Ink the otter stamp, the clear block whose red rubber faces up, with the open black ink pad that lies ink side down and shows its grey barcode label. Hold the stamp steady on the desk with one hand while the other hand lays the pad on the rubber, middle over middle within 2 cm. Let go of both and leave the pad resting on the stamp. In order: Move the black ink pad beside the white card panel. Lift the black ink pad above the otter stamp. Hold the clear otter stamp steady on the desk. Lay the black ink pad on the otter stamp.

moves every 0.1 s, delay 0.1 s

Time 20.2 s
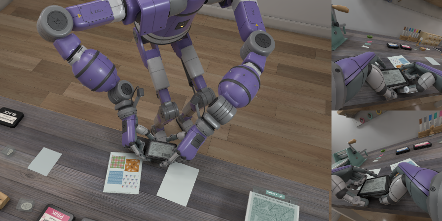C551 R486713377572561468459500409030t515515624i515575625m506545563r490543555e414636441 L498708374431571515521500598055t515501624i515405625m506457572r490460564e576668454

L505486499m500499502
L509478500t500501500
R499500500 L513472503
R497494499e506487497 L519469506
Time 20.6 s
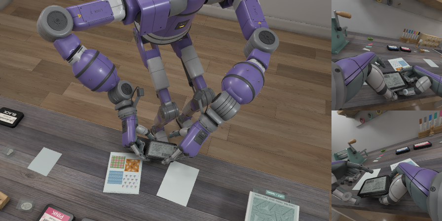C551 R486713377572561468459500409030t515515624i515575625m506545563r490543555e414636441 L501701374431571515521500598059t515504624i515403625m506456574r490460566e578666454

R494488498e511475495 L521470509
R485487494e512467497 L519475508
R474490491500499500500e507471503 L514481507
R464495488 L507491504
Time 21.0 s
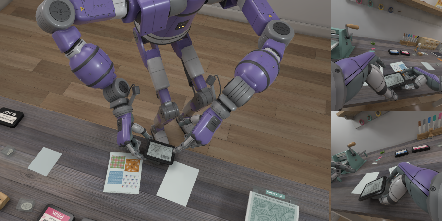C551 R482709375572561468459500409030t515515624i514575625m506545563r490543555e417627440 L509690377431571514521500598059t515504624i515403625m506456574r490460566e589659456

R458498485500499500500 L502496501
R455500485500499500500 L500500500
R455500485500499500500
R455500485500499500500
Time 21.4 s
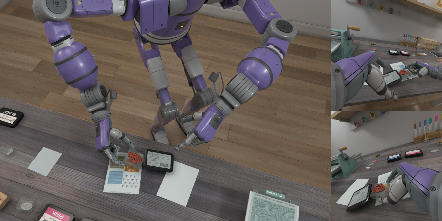C551 R464708369573561469461500408030t515515624i514575625m506545563r490543555e414623445 L510688378431571515521500598059t515504624i515403625m506456574r490460566e591657456

R457500485
R456500485500499500500
R457501486
R462505488500499500500
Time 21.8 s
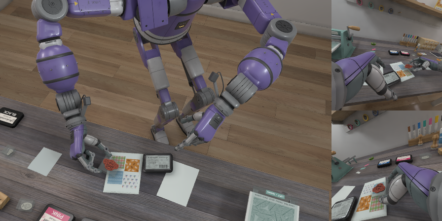C551 R446708363573561470462500407030t515515624i514575625m506545563r490543555e410627450 L510688378431571515521500598059t515504624i515403625m506456574r490460566e591657456

R470510490
R482511493
R491511497
R497507499
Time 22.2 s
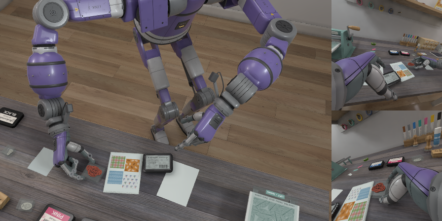C551 R435712359574561471463500407030t515515624i514575625m506545563r490543555e410631447 L510688378431571515521500598059t515504624i515403625m506456574r490460566e591658456

R500503500500500501500
hold
hold
R497500508500499500500 L496506496500498500500
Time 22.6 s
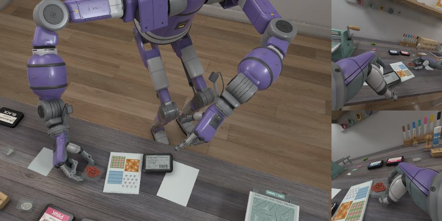C551 R435713359573562471463500407030t515515624i515575625m506545563r490543555e410633447 L510688378431571515521500598059t515504624i515403625m506456574r490460566e591657456

R494499518500498500500 L491513493500496500500
R496500528500498500500 L486520489500493500500
R499500534501497500500 L482525486500491500500
R501500537501497500500 L480529484500490500500
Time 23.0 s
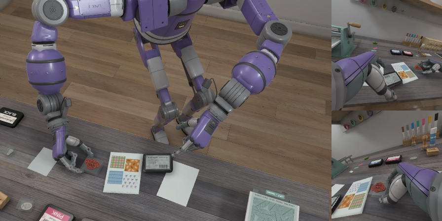C551 R433713368574561472465499406030t515515624i515575625m506545563r490543555e410629449 L506694374430571510514500599059t515504624i515403625m506456574r490460566e588659455

R502500537500497500500 L481528484500491500500
R503501537500497500500 L485522487499492500500
R506501536500497500500 L488517490499494500500
R515500529501497500500 L494509494500496500500
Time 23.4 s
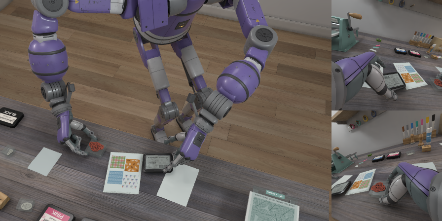C551 R434713384575562475469499405030t515515624i515575625m506545563r490543555e411622452 L498705368429571501502500600059t515504624i515403625m506456575r490460566e577663453

R525500521501497500500
R533500509t501530492
R535501501500498500500
R532501497
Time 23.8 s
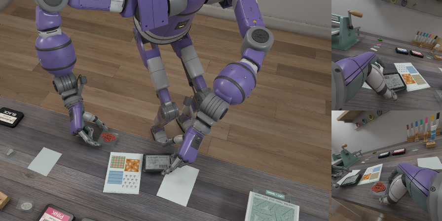C551 R445713391575562477471500404030t515515624i515575625m506545563r490543555e411618454 L497706367429571500500500600059t515504624i515403625m506456575r490460566e574663453

R525501497
R515501498501499500500
hold
hold
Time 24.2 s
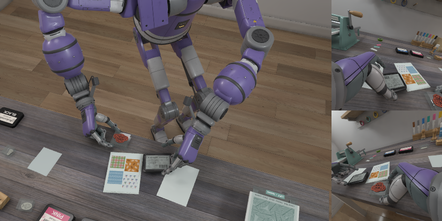C551 R453713390576562479473500404029t515515624i515575625m506545563r490543555e411620453 L497706367429571500500500600059t515504624i515403625m506456575r490460566e574663453

hold
hold
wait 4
L497507500
L495513500
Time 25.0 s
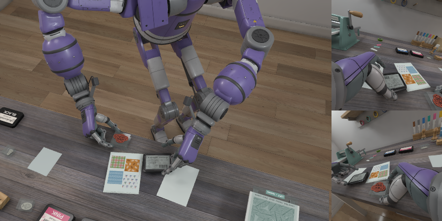C551 R453713390576562479473500404029t515515624i515575625m506545563r490543555e411620453 L497706367429571500500500600059t515504624i515403625m506456575r490460566e574663453

L494516501
L497514500
L498509500
hold
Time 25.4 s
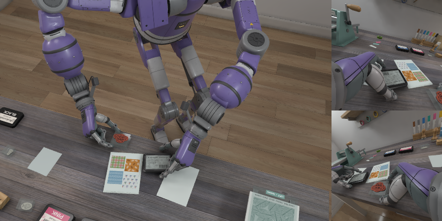C551 R453713390576562479473500404029t515516624i515575625m506545563r490543555e411620453 L495712367429571500500500600059t515504624i515403625m506456575r490460566e571667453

hold
Lt500496500i500504500
Lt500491500i500510500
Lt500487500i500513500
Lt500488500i500511500
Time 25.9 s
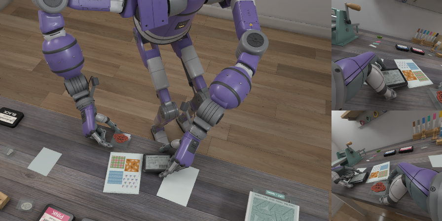C551 R453713390576562479473500404029t515516624i515575625m506545563r490543555e411620453 L495713367429571500500500600049t515497624i515410625m506456575r490460566e571667453

Lt500496500i500505500m500500499
Lt501494500i501507500m500500497r500500497
L500499500t500494500
L500491500t500492500i501508500m500500497r500500497
L500482500m500500497r500500497
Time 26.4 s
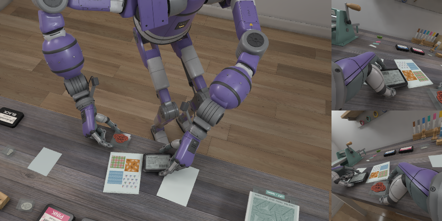C551 R453713390576562479473500404029t515516624i515575625m506545563r490543555e411620453 L495712367429571500500500600044t515494624i515414625m506456572r490460563e571667453

L500478500
L500480500m500500497r500499497
L500487500
L500493500m500500497
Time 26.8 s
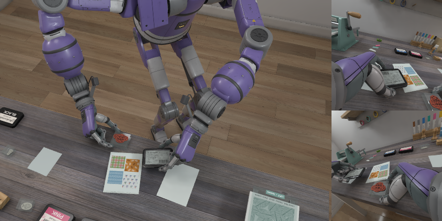C551 R453713390576562479473500404029t515515624i515575625m506545563r490543555e411620453 L495704367429571500500500600044t515494624i515414625m506456568r490459560e573662452

Lr500499499
hold
hold
L493501505500501500500
L485501511500502500500e499502500
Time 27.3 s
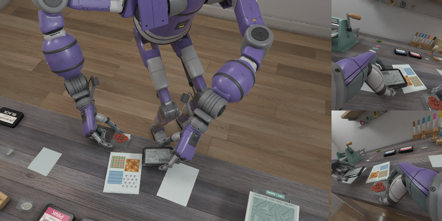C551 R453713390576562479473500404029t515516624i515575625m506545563r490543555e411620453 L495703367429571500500500600044t515494624i515414625m506456566r490458558e573661452

L476501517500502500500e497504500
L471501521500502500500e495508501
L467500524500503500500e493507501
L467500524500503500500
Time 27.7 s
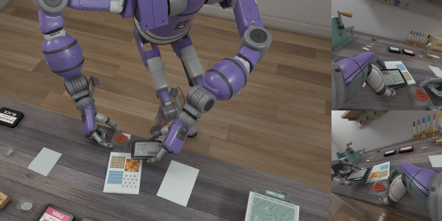C551 R453713390576562479473500404029t515516624i515575625m506545563r490543555e411620453 L485704375429571502503500600044t515494624i515414625m506456566r490458558e572663452

L467500524500503500500t502492500i500508500
L468502524500503500500e488507501
L470505522500503500500e486515503
L475508518500503500500
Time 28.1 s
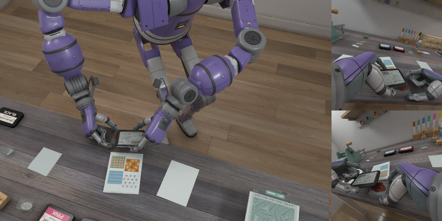C551 R453713390576562479473500404029t515516624i515575625m506545563r490543555e411620453 L471704385430571505507500600044t516494624i515414625m506456566r490458558e568665452

L485510512
L494510505
L499506501
hold
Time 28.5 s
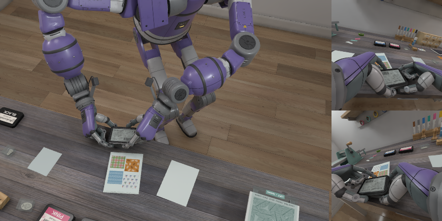C551 R453713390576562479473500404029t515516624i515575625m506545563r490543555e411620453 L466708389430571506509500600044t516494624i515414625m506456566r490458558e564669453

Lt499492500
L500501500
Lt499494500i500506500
Lt500498500i500502500
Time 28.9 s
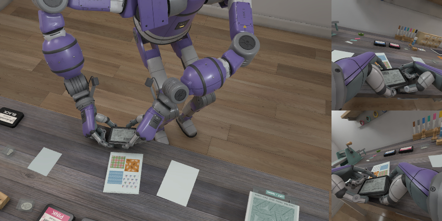C551 R453713390576562479473500404029t515516624i515575625m506545563r490543555e411620453 L466708389430571506509500600044t516494624i515414625m506456566r490458558e564670453

Lt500501500i500499500
Lt500501500i500499500
Lt500502500i500498500
Lt500503500i500498500
Lt500505500i500494500m500500501r500500501
Lt499505500i500493500m500501505r500501504
Li500495500m500500506r500501505
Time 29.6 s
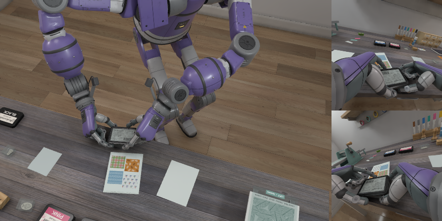C551 R453713390576562479473500404029t515516624i515575625m506545563r490543555e411620453 L466708389430571506509500600051t516498624i515409625m506456566r490458559e564670453

Li500499500m500500506r500501505
L500499500t499501500i500499500r500501504
L502492500t500502500i500498500m500500502
L506484500t500502500
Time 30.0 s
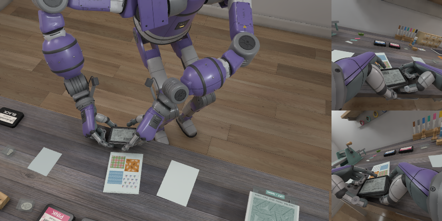C551 R453713390576562479473500404029t515516624i515575625m506545563r490543555e411620453 L466708389430571507509500600056t515502624i515405625m506456573r490460565e564670453

L511476501
R499500500 L516473504
R494500501 L521470508
R486500502500501500500 L525471510
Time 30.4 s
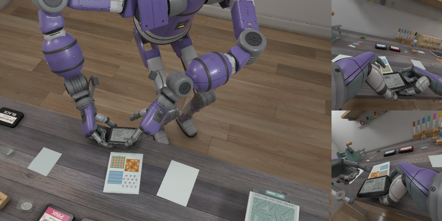C551 R453713390576561479473500404029t515516624i515575625m506545563r490543555e411620453 L470699390430571506509500600059t515504624i515403625m506456574r490460566e569665452

R479500503 L522475509
R475500503 L516482506
R472500502 L508491503
R472500500500501500500
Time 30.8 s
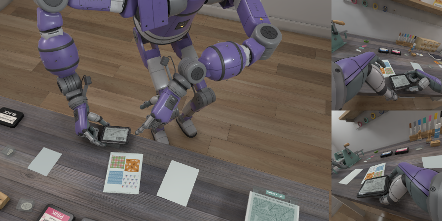C551 R446713391576561478472500404029t515516624i515575625m506545563r490543555e411619454 L479689393430571506509500600059t515504624i515403625m506456574r490460566e580660453

R475500493500502500500
R480501486
R487501478500502501500
R493500474
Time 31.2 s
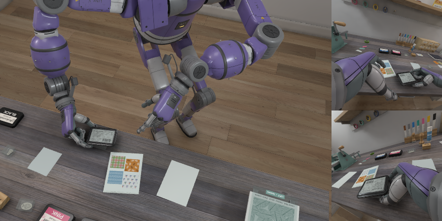C551 R435713388576561477471500404030t515515624i515575625m506545563r490543555e411620453 L479688393430571506509500600059t515504624i515403625m506456574r490460566e581660453

R497500472500502500500
R498500472 L500500500
R498500472
R498500472500502501500
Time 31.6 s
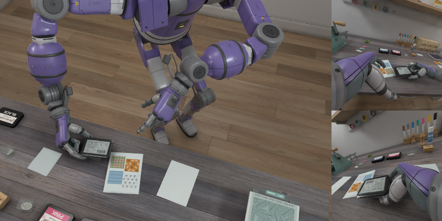C551 R433713377575561475469500405030t514515624i515575625m506545563r490543555e411624450 L479688393430571506509500600059t515504624i515403625m506456574r490460566e581660453

R499500472
R500500473
R501501477500502500500
R502501482
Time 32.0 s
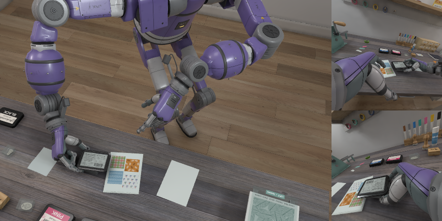C551 R433713365575561474468500405030t514515624i515575625m506545563r490543555e411629447 L479688393430571506509500600059t515504624i515403625m506456574r490460566e581660453

R503501490
hold
hold
R500500500
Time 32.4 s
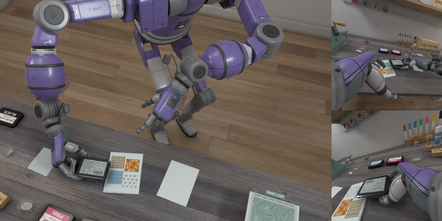C551 R434713360574561473466500406030t515515624i515575625m506545563r490543555e411632446 L479688393430571506509500600059t515504624i515403625m506456574r490460566e581660453

Rt502522496i503478495
Rt501508499i501492499
Rt500499500i500501500
Ri500501500
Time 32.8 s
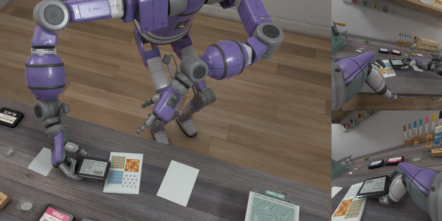C551 R433713360574561473466500406030t515515624i515575625m506545563r490543555e411632446 L479688393430571506509500600059t515504624i515403625m506456574r490460566e581660453

Rt500499500i500502500
Rt500498500i500502500
Rt500495500i500505500m500500502r500499502
Rt500494500i500508500m500499506r500499505
Rt500496500i500506500m500498507r500499506
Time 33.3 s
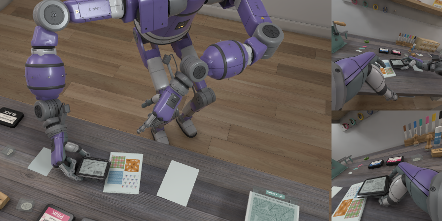C551 R434713360574561473466500406036t515511624i515579625m506545563r490543556e411632446 L479688393430571506509500600059t515504624i515403625m506456574r490460566e581660453

Rt500499500m500499507r500499505
R499500500t500499500i500502500m500500505r500499505
R494498502t500498500i500503500m500501504r500499504
R488494505i500502500r500499503
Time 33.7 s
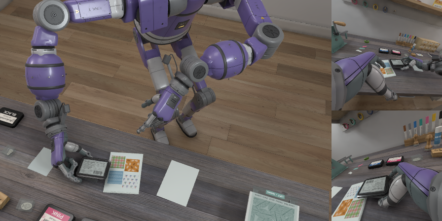C551 R433713360574561473466500406042t515507624i515586625m506543572r490541563e411632446 L479688393430571506509500600059t515504624i515403625m506456574r490460566e581660453

R484487509
R483481512
R486474514
R490470515
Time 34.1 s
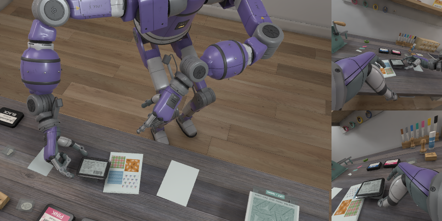C551 R427708364574561473466500406045t515506624i515587625m506544574r490540566e412626447 L479688393430571507509500600059t515504624i515403625m506456574r490460566e581660453

R493472513
R496480510
R498490505
hold
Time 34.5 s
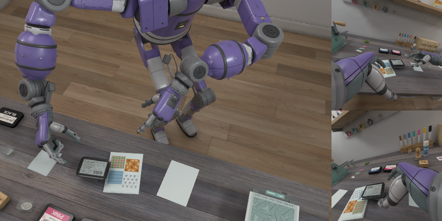C551 R424697369574561473466500406045t515506624i515587625m506544574r490540566e415616450 L479688393430571507509500600059t515504624i515403625m506456574r490460566e581660453

hold
hold
hold
hold
